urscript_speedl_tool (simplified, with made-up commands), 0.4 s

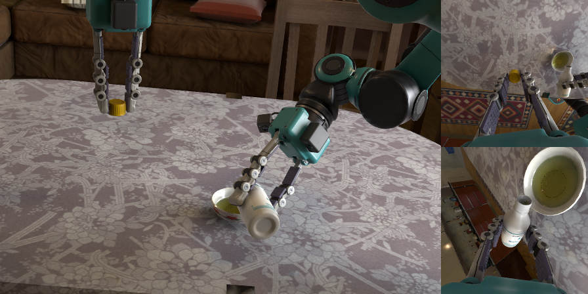R 92 471 807, -50 61 -61, 69 71 15, 45. L -122 341 864, 0 100 0, 94 0 33, 26. Camera 538, 4 43 90, 100 -9 0

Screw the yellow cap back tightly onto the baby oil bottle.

right: speedl(in_tool([0.000, 0.001, 0.003, -0.03, 0.05, -0.05]), a=5)
right: rq_move(169)
left: speedl(in_tool([0.000, 0.000, 0.000, 0.00, 0.00, 0.00]), a=5)
left: rq_move(220)
